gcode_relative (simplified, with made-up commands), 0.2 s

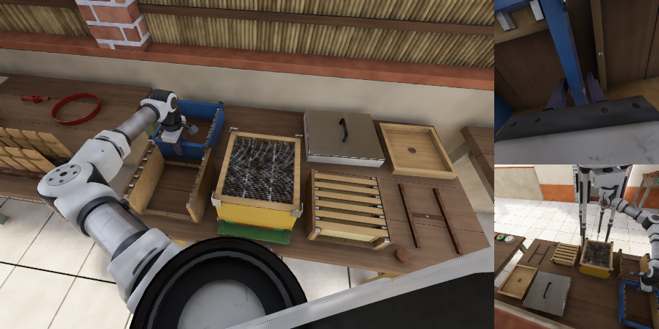R 834 87 53, 0 0 -100, -91 41 0, 36. Base. Head -15 54. Camera 240 -19 709, 56 -15 -81, -26 -97 0

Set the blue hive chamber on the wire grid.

G91 G1 X0.1 Y-0.2 Z-2.1
